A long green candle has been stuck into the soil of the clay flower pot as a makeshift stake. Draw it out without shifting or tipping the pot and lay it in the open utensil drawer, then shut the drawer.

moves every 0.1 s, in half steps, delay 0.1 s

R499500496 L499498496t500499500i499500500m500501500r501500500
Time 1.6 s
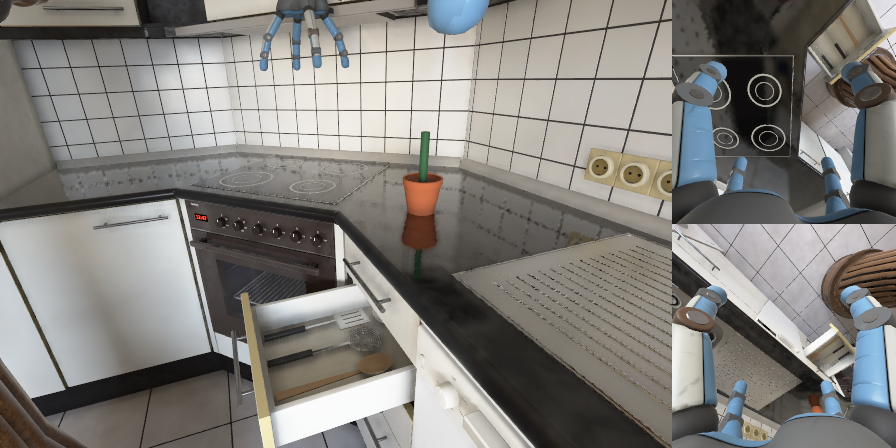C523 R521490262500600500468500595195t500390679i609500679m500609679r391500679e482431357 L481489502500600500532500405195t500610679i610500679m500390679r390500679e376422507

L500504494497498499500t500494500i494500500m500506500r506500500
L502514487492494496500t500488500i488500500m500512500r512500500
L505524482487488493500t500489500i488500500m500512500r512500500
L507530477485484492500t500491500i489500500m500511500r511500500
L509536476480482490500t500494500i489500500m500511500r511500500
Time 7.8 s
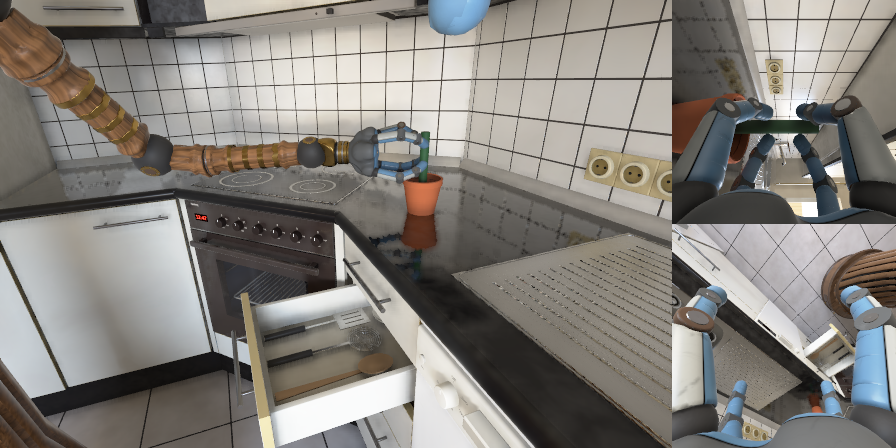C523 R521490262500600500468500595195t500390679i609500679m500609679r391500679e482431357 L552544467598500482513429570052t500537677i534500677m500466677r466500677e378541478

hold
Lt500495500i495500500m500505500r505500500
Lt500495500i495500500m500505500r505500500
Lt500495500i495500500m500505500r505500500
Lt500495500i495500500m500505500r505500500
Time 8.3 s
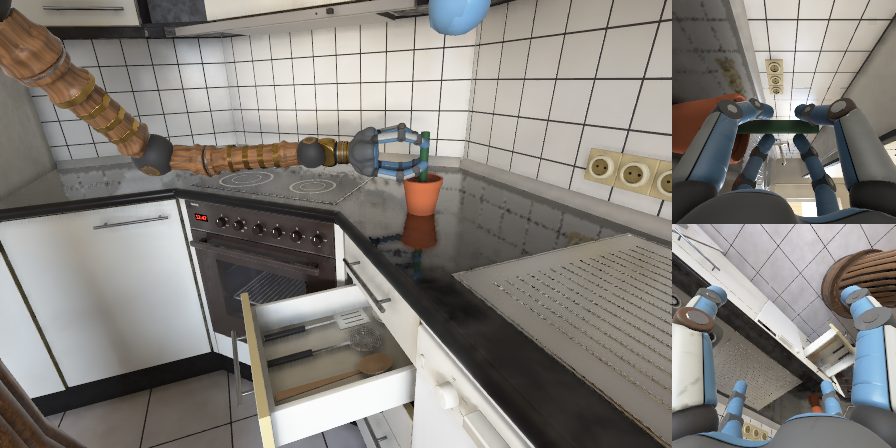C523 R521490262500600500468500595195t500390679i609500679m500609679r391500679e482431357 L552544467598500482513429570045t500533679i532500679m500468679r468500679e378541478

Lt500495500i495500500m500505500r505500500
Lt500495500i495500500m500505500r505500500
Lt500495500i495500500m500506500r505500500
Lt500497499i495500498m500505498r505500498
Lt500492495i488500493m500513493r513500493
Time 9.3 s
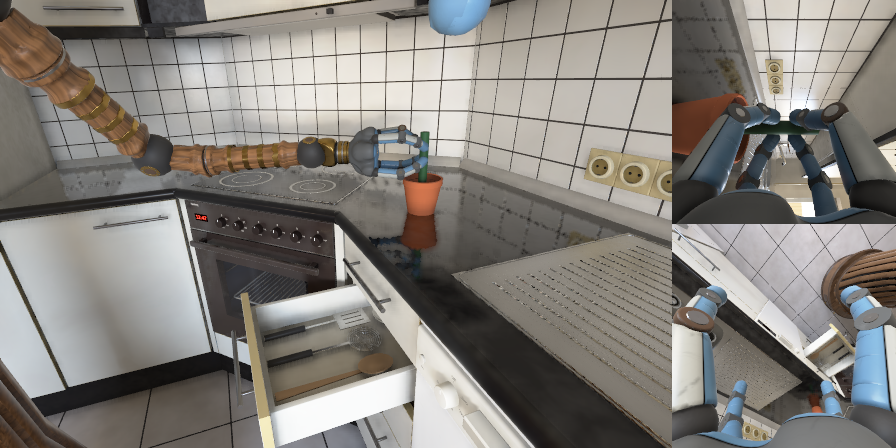C523 R521490262500600500468500595195t500390679i609500679m500609679r391500679e482431357 L552544466598500482513429570029t500524677i523502677m498476677r476498677e378541479

L497470499m504518490r518505490
L499464496
L499454496503500501500i485495492r518506490
L499448496
L499448496
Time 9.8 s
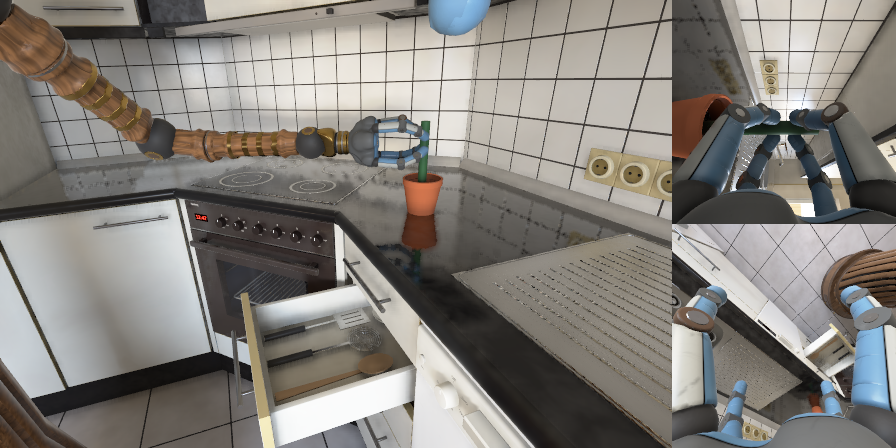C523 R521490262500600500468500595195t500390679i609500679m500609679r391500679e482431357 L552536467598500482513429569028t500524677i522502676m498476677r476498677e378529489

L498448494
L499448496i485494492m506518490r518507490
L499448496
L497450497
L497458497i485493492r518508490
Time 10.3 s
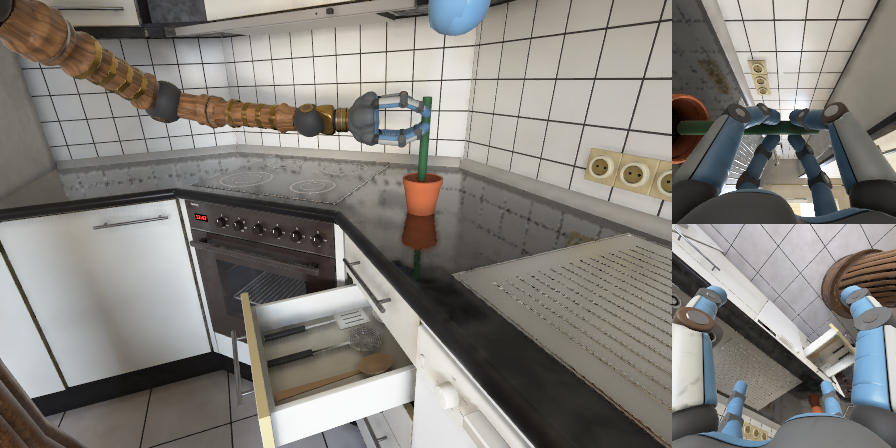C523 R521490262500600500468500595195t500390679i609500679m500609679r391500679e482431357 L552521467598500482513429569029t500524677i522502676m498476677r476498677e381504503

L499474498
Li485492493m506518490r519509490
hold
hold
L483492480499498503500
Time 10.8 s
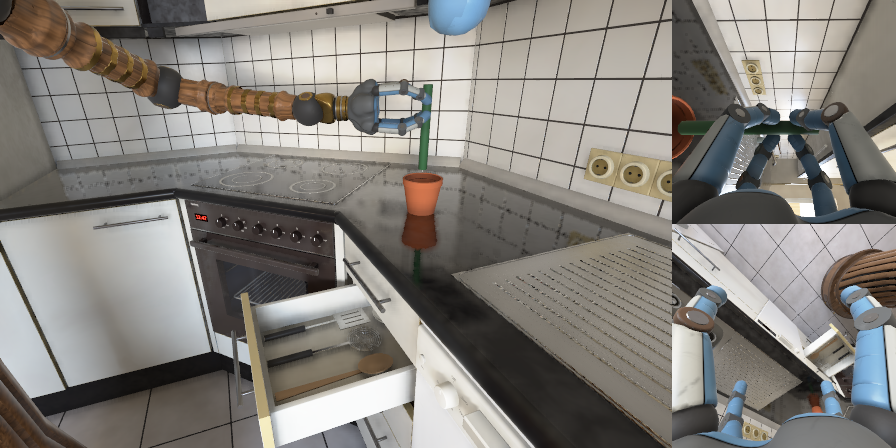C523 R521490262500600500468500595195t500390679i609500679m500609679r391500679e482431357 L552517467598501482513429569029t500524677i523502677m498476677r476498677e382501505

L465490463500498506500t499488494i485491491m507519489r518510489
L450496449500496513500e507406527
L441504439499494517500e511402522
L437520432498494521500t499488494i485490492m508519490r518511490e525398513
L436534430500492525500
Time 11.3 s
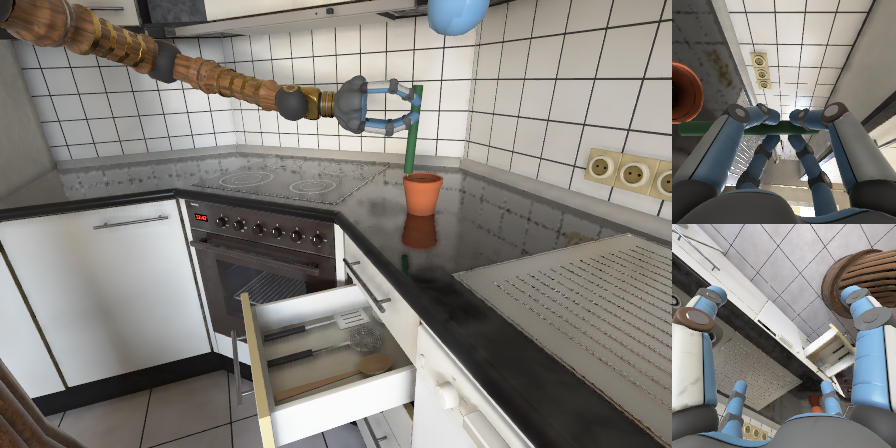C523 R521490262500600500468500595195t500390679i609500679m500609679r391500679e482431357 L542517457599509485517431571029t500524677i522501677m498476677r476498677e382481511

L436544430498492528500
L436548430499492530500
L436548430500490532500t499488494m509519489r519512489
L436546430498490532500
L436548430498490534500e571444473
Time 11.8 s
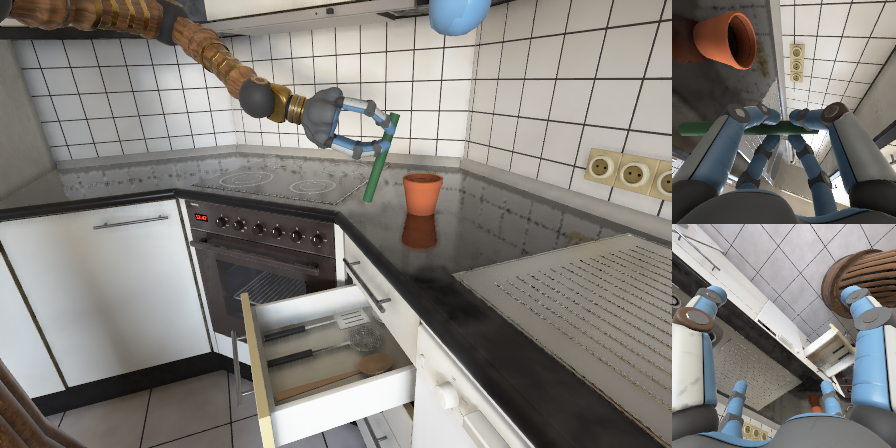C523 R521490262500600500468500595195t500390679i609500679m500609679r391500679e482431357 L524530439594533493527438574029t500524677i523501677m498476677r476498677e392459510

L438548429498490534500t499488494i485489492r518513489e581452464
L440548429498490534500
L440552431499490536500
L443560434497490537500
L449568438497488537500t499488494i486488492m510519489
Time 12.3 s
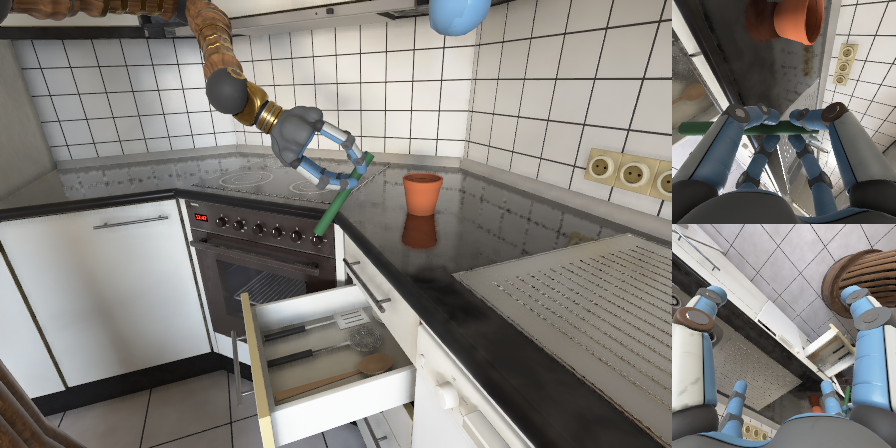C523 R521490262500600500468500595195t500390679i609500679m500609679r391500679e482431357 L506545421579561500538450578029t500524677i523501677m498476677r476499677e411450502

L455576445498490534500
L464582453498490534500t499488494e572524450
L473590462498490534500t499488494m511519489
L480594471498490532500t499488494
L489598478497490530500t499488494
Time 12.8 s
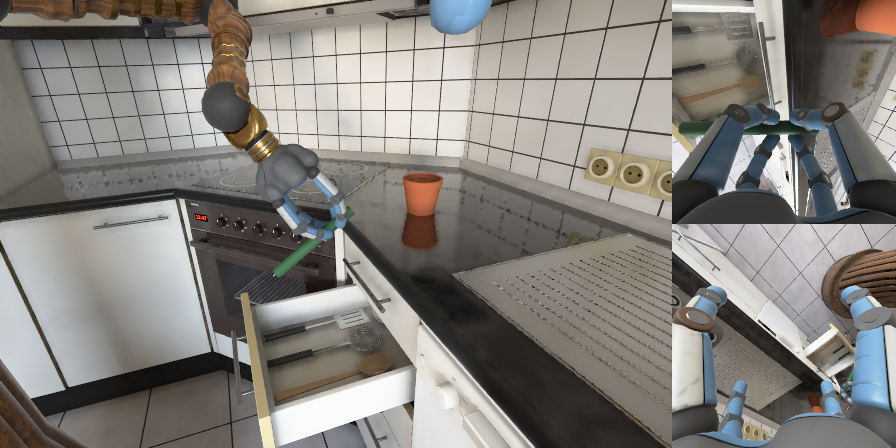C523 R521490262500600500468500595195t500390679i609500679m500609679r391500679e482431357 L494568408556583506543465583029t500524677i523501677m498476677r476499677e430457490

L496598487496492528500t499488494i485488492
L501600496498492526500t499488494e536544461
L506600500499492523500t499488494m511519489e534548460
L509600501498494521500t499488494e525558465
L509600501498496520500t499488494m512519489e519562467
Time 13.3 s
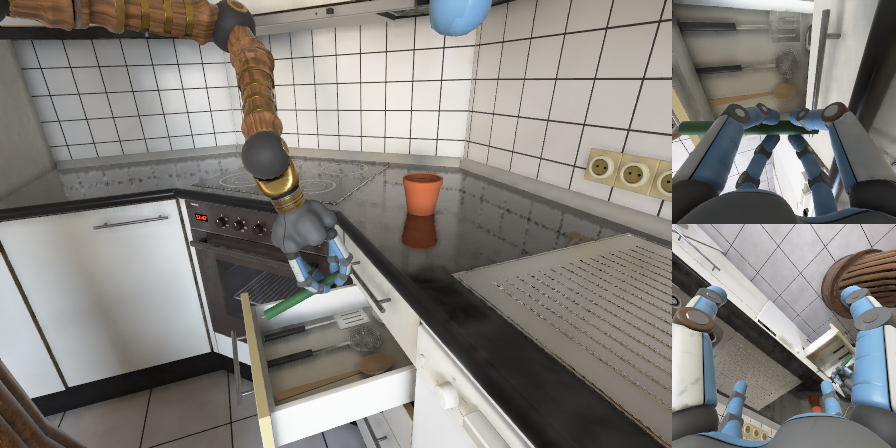C523 R521490262500600500468500595195t500390679i609500679m500609679r391500679e482431357 L493597406532594508543478588029t500524677i523501677m498476677r476499677e440471479

L507600502497498516500t499488494
L507598502495500512500t498488494e490588482
L507592502495500512500t498488494e488588481
L505586503497500511500t498488494e495572472
L505576503497500509500t498488494e485576478
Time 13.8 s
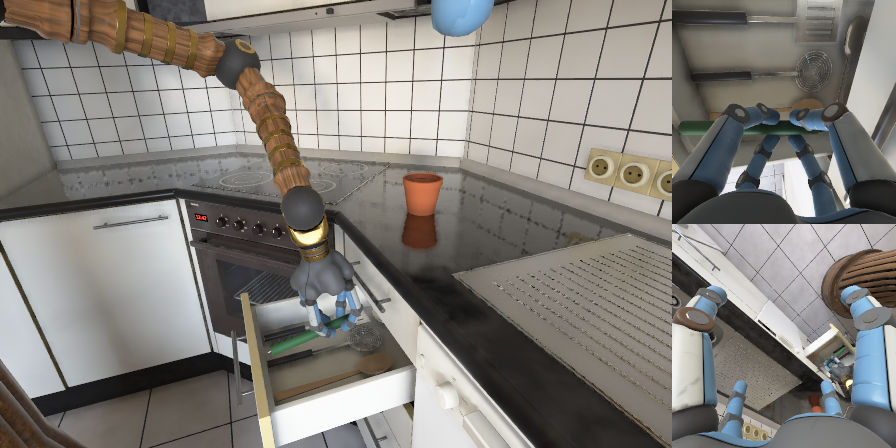C523 R521490261500600500468500595195t500390679i609500679m500609679r391500679e482431357 L496626406516599505544488589029t500524677i523501677m499476677r476499677e441491472

L504568501496500508500t498488494m512519489e479574481
L501560502496500508500t498488494e492554475
L500550500496500508500t498488494
L500540500497500509500t498488494
L499534498499500509500t498488494
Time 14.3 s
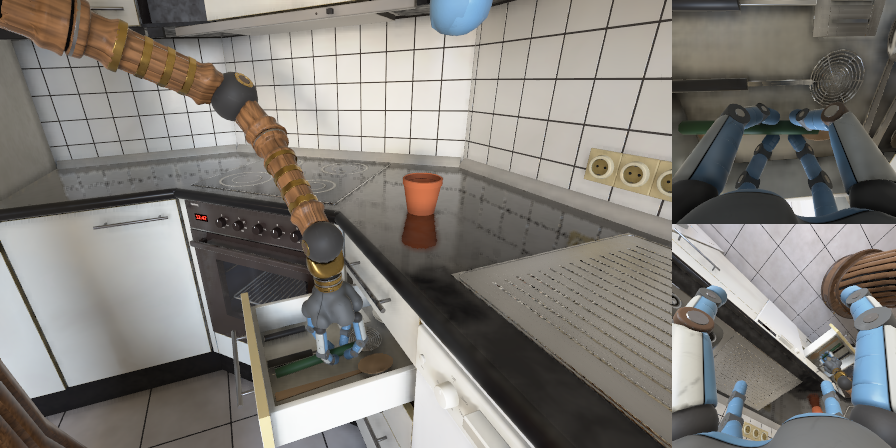C523 R521490262500600500468500595195t500390679i609500679m500609679r391500679e482431357 L496646406506600501545496589029t500524677i523501677m499476677r476499677e439509464

L500526500497500505500t498488494r518513490
L498520501499500503500t498488494
L498510501501500502500t498488494
Lt498488494
Lt498488494
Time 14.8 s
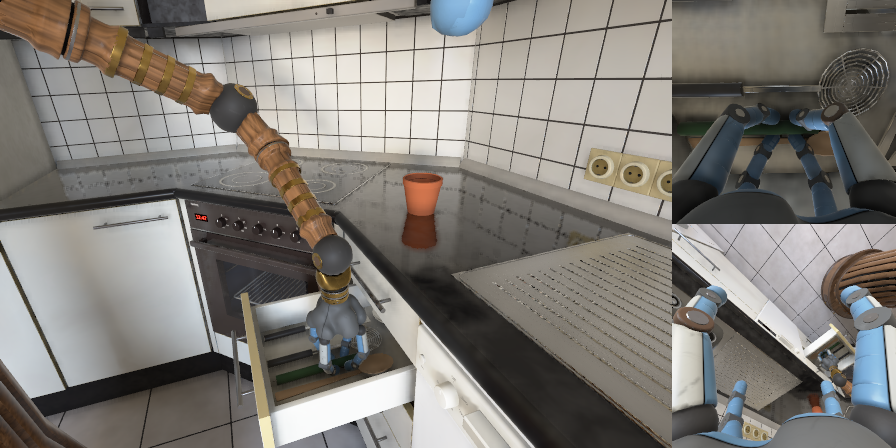C523 R521490261500600500468500595195t500390679i609500679m500609679r391500679e482431357 L497652406501600500545499589029t500524677i523501677m499476677r476499677e439513461

Lt498488494
Lt499491495i489496494m504515492r514504492
Lt500497499i496497499m503505498r505503498
Lt500501500i501500500m500499500r499500500
Lt500501500i502499500r499501500
Lt500502500i502499500m501498500r498501500
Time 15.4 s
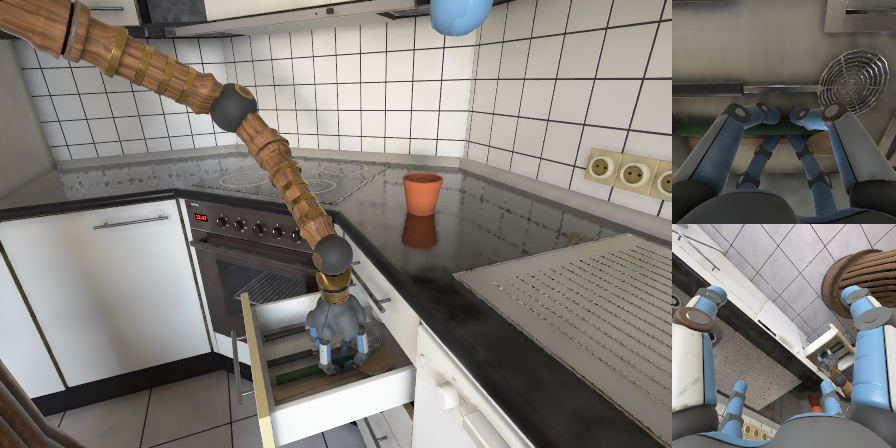C523 R521490261500600500468500595195t500390679i609500679m500609679r391500679e482431357 L496652406501600500545499589032t500526678i524502677m497474678r474497678e439513461

Lt500503500i503499500m502498500r498501500
Lt500507500i507499501m502493500r494502500
Lt500508500i510498501m503491500r491502500
Lt500505501i508499501m502490501r493502501
Lm502492502r496501501
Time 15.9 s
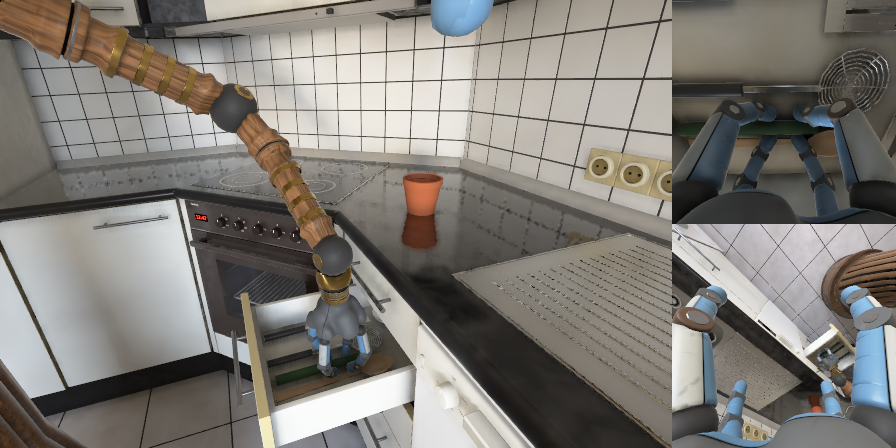C523 R521490261500600500468500595195t500390679i609500679m500609679r391500679e482431357 L496652406501600500545499589048t500534678i533500678m500467677r467500678e439513461

L500496500i502500501r498500501
L500484500
L496468499m500499501
L486452496m499502500e502470520
L474442491m499503500e502462527
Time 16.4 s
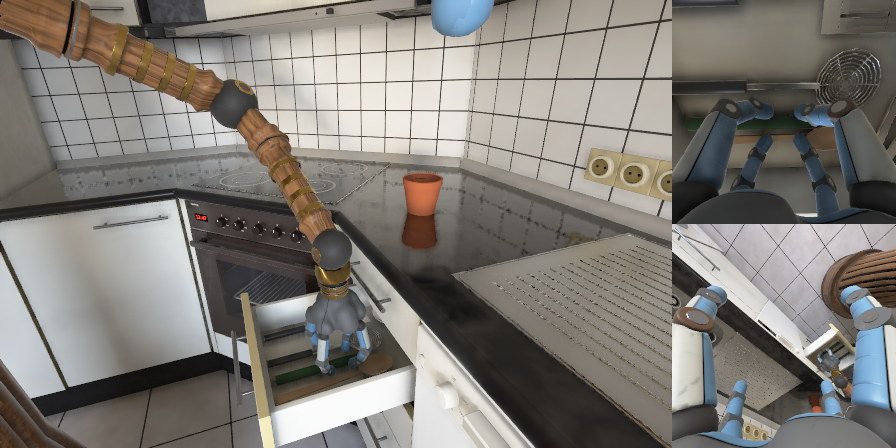C523 R522490261500600500468500595195t500390679i609500679m500609679r391500679e482431357 L496648406501600500545499589052t500534679i535500679m501462679r465500679e439511463

L460432487e496458535
L448424483e491456538
L441422481500498500500e489454539
L436424478e490458535
L431432474500500500500e490466528
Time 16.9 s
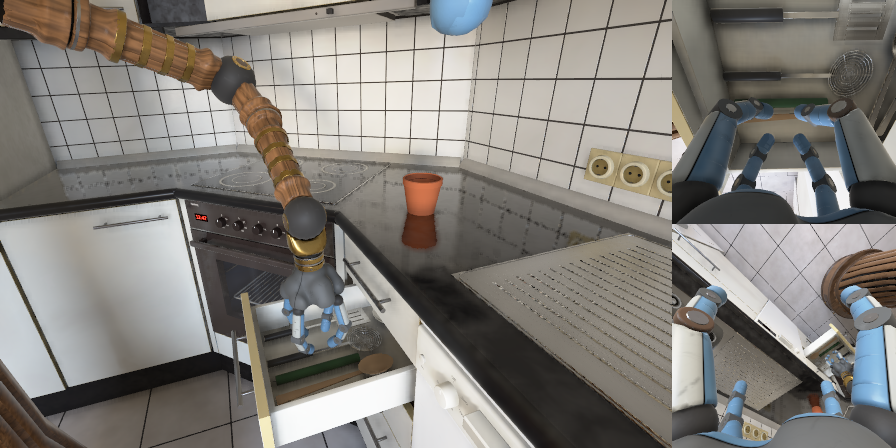C523 R521490262500600500468500595195t500390679i609500679m500609679r391500679e482431357 L482625401503600500544499590050t500534679i535500679m500465679r465500679e437496475

L425442469e491476519
L416458461502500499500
L411474457
L410488453500500500500
L409496451500500500500
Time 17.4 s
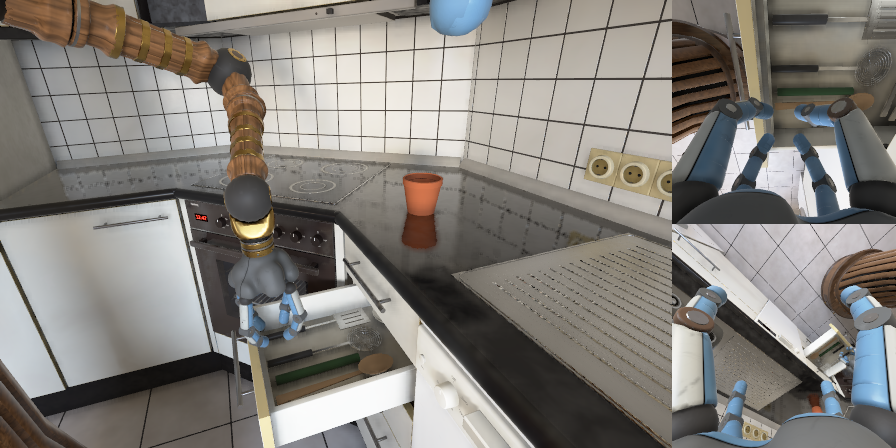C523 R521490261500600500468500595195t500390679i609500679m500609679r391500679e482431357 L462615392504600501544497590050t500534679i535500679m500465679r465500679e434493479

L408500449
L410500449502500499500
L412510452501500497500
L417526455e499552469
L436552464
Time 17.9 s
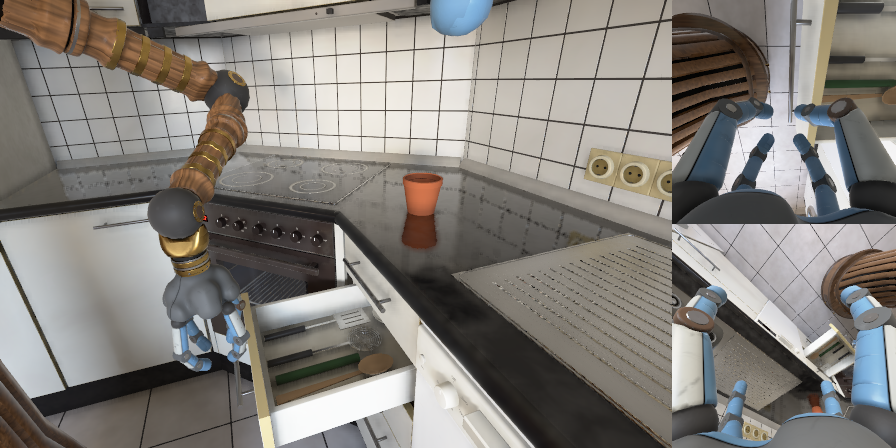C523 R521490261500600500468500595195t500390679i609500679m500609679r391500679e482431357 L435618377506600501544496590050t500534679i535500679m500465679r465500679e433508472

L459576475
L482584489500500500500
L497580499
L505566503499500498500
L505548503
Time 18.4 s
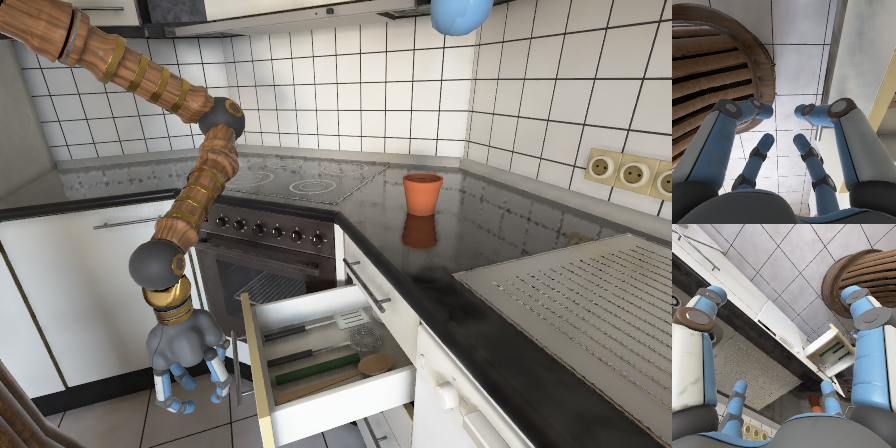C523 R521490261500600500468500595195t500390679i609500679m500609679r391500679e482431357 L430638374506600502544496590050t500534679i535500679m500465679r465500679e430520466

L503524501
L500506500
hold
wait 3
L499500503
hold
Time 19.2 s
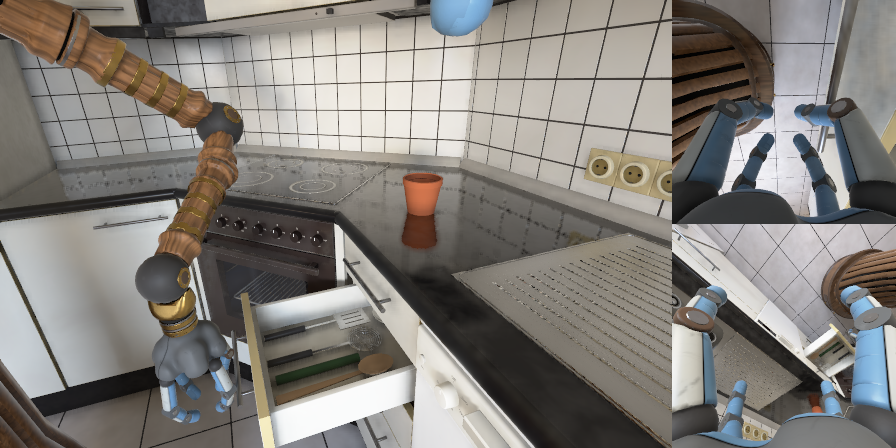C523 R521490261500600500468500595195t500390679i609500679m500609679r391500679e482431357 L431642375507600502544496590050t500534679i535500679m500465679r465500679e429523464

hold
hold
L514498504502500499500
L528496510
L536498514503502497500
L540500513504502492500
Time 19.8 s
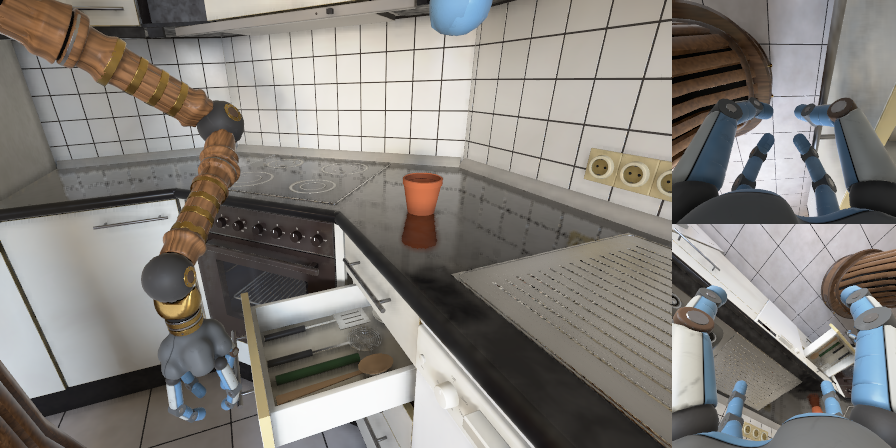C523 R521490261500600500468500595195t500390679i609500679m500609679r391500679e482431357 L434642376507600503544495590050t500534679i535500679m500465679r465500679e430521465

L552502517504500486500t500501500r496504501
L563504520505500484500t500502501r496504502
L575506525506498479500r495504502
L584506528508498472500t500502501r495505502
L589506530511500467500r494505502
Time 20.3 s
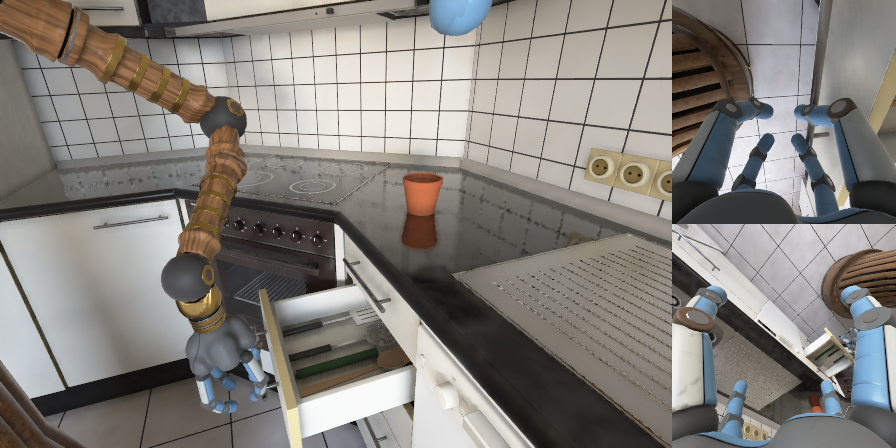C523 R521490261500600500468500595195t500390679i609500679m500609679r391500679e482431357 L452643382522597507543484589049t500534679i535500679m500465679r468498678e431520464

L591506530511500467500r494504502
L591506530511500469500r494504502
L592504532509500470500r494503502e508504485
L592502532507500475500r494503502e510500486
L591502530507500481500e513496488
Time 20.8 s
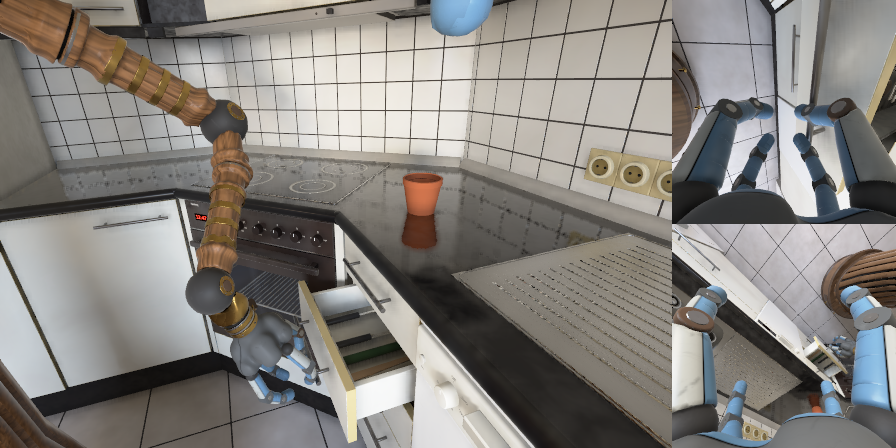C523 R521490261500600500468500595195t500390679i609500679m500609679r391500679e482431357 L478645391548586516536464586049t500534679i535500679m500465679r466501679e433521461

L586500527t500502501r495502502e497506497
L580498527501500496500e487510506
L567498525e498502501
L555498520t500502500
L542496514t500500499r496501501
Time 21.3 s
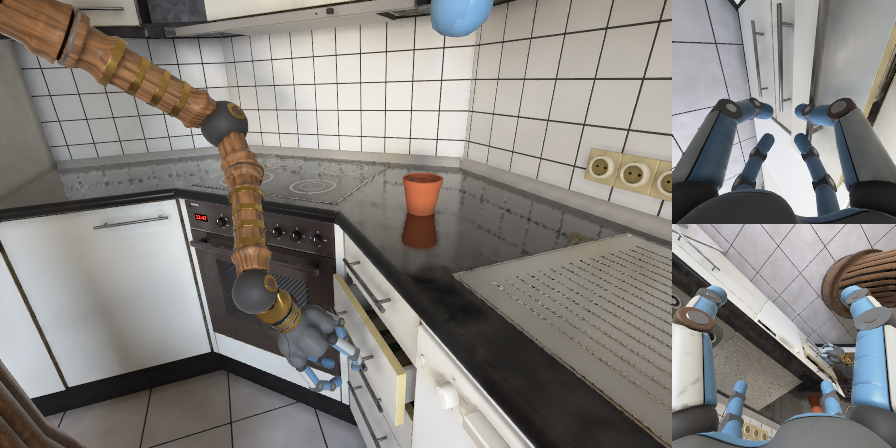C523 R521490262500600500468500595195t500390679i609500679m500609679r391500679e482431357 L500646398553583518533460585051t500536680i535500679m500465679r464501680e434521460

L532496509
L516498503t500499500r497501500
Lr502499499
hold
Lr502500500
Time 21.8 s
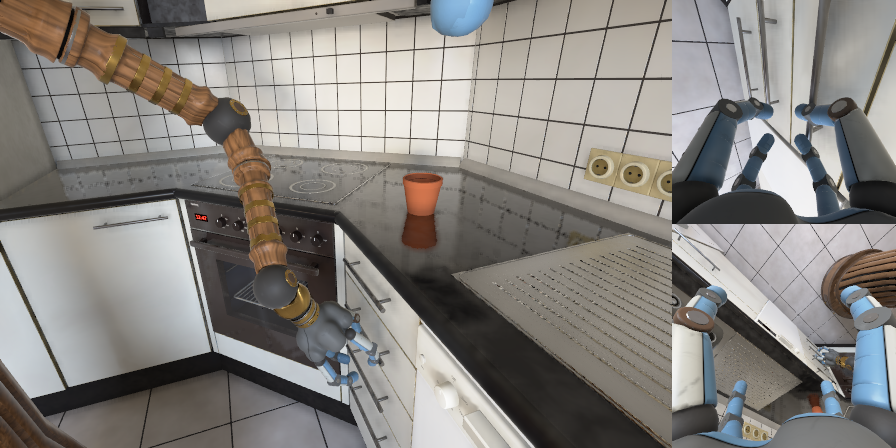C523 R521490261500600500468500595195t500390679i609500679m500609679r391500679e482431357 L506645400553583518533460585050t500535679i535500679m500465679r464500679e435520459

hold
hold
hold
L496498499
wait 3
L479486492t500505500i505500500m500495500r495500500
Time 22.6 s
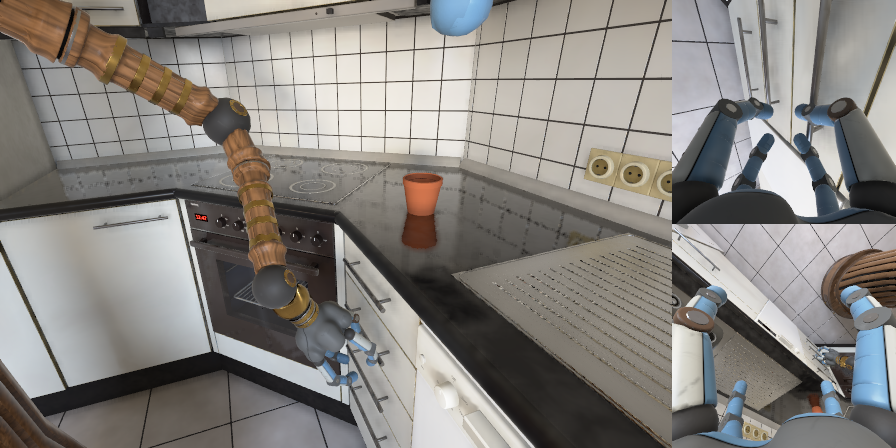C523 R521490261500600500468500595195t500390679i609500679m500609679r391500679e482431357 L506645400553583518533460585050t500535679i535500679m500465679r465500679e435520460

L458472486t500511500i511500500m500489500r489500500
L441460481t500515500i516500500m500484500r484500500
L431456476t500517500i518500501m500482500r482500500
L430456476t500517500i519500501m500481500r482500500e495490516
L435458479t500514500i515500500m500485500r485500500
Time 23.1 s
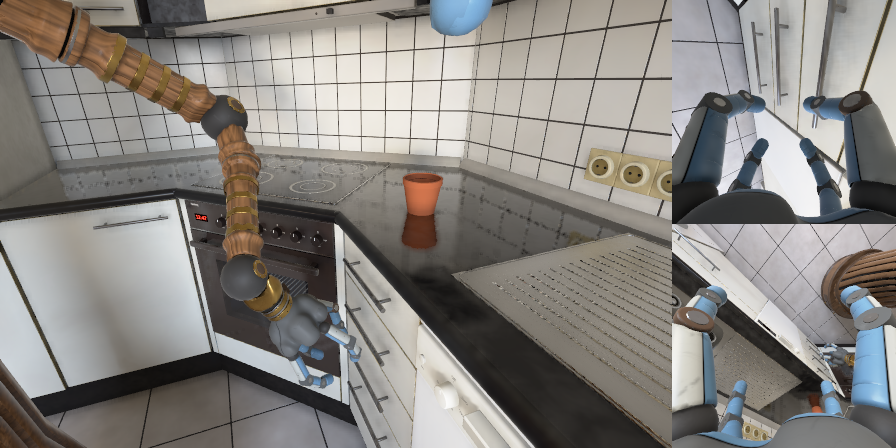C523 R521490261500600500468500595195t500390679i609500679m500609679r391500679e482431357 L490635395554583518533460586091t500556679i555500679m500445679r445500679e432518465

L446464481
L458472486r495500499
L477484493
hold
L497500499
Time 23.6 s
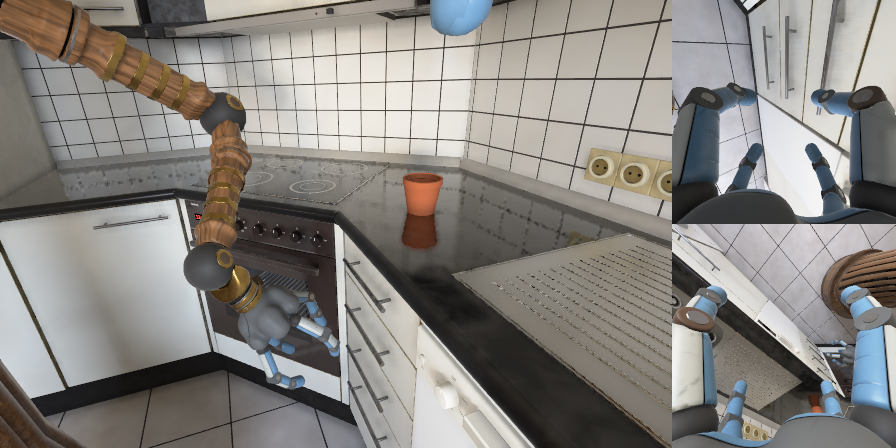C523 R521490261500600500468500595195t500390679i609500679m500609679r391500679e482431357 L481629392554583518533460585109t500564679i564500679m500436679r436500679e430517467

hold
hold
hold
hold
hold
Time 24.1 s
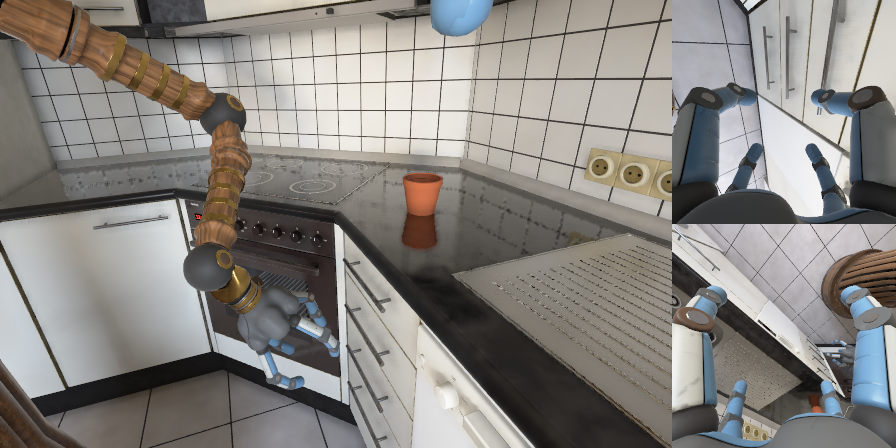C523 R521490261500600500468500595195t500390679i609500679m500609679r391500679e482431357 L481629392553583518533460585109t500564679i564500679m500436679r435500679e431517467

hold
hold
hold
hold
hold
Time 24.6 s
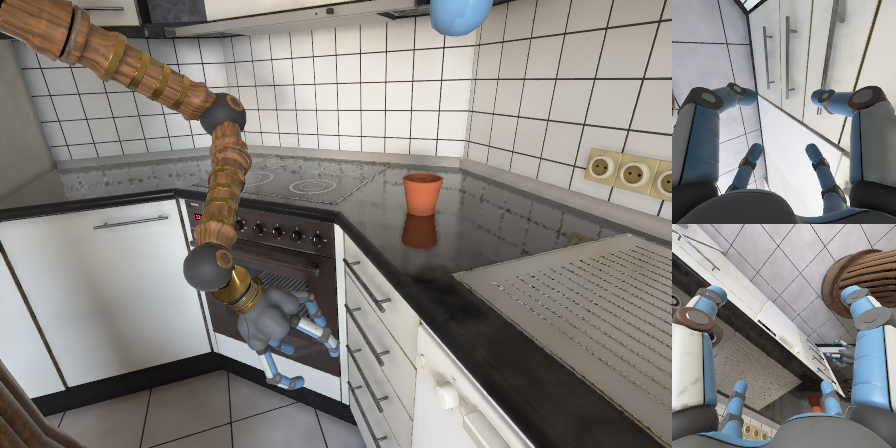C523 R521490261500600500468500595195t500390679i609500679m500609679r391500679e482431357 L481629392553583518533460585109t500564679i564500679m500436679r435500679e431517467

done
